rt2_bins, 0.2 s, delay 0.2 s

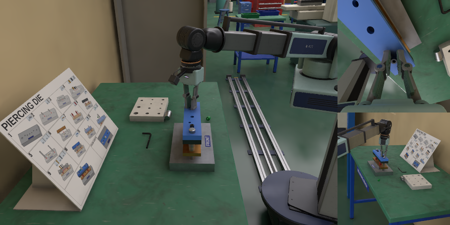R 470 563 145, 0 0 -100, 98 -20 0, 12. Base. Camera 174 1352 556, 39 -80 -46, -91 -42 -4

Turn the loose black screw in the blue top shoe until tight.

0 126 129 128 129 127 207 184 128 128 128
